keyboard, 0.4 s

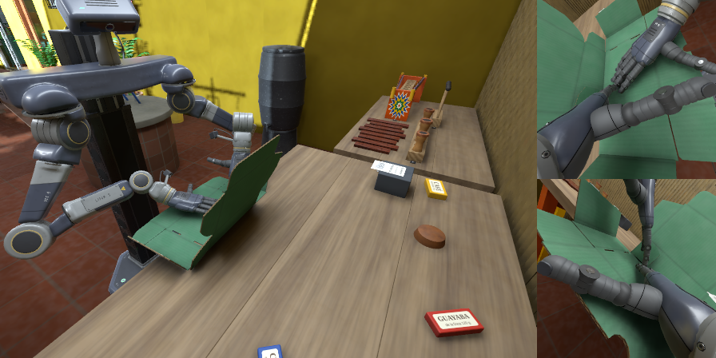R -214 602 685, 35 94 -2, 93 -35 -5, 96, tips 122 1 31, 27 145 96, 5 155 100, -17 148 93, -38 124 85. L -104 533 780, 2 98 21, 10 -21 97, 96, tips 122 -1 31, 27 -143 97, 5 -154 102, -19 -151 90, -38 -123 85. Base. Camera 1334, 1 53 85, 100 -1 0

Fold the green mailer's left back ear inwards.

R> index -1 0 -1 middle -1 1 -1 ring -3 -2 4 L> index 0 -1 -1 ring 2 0 0
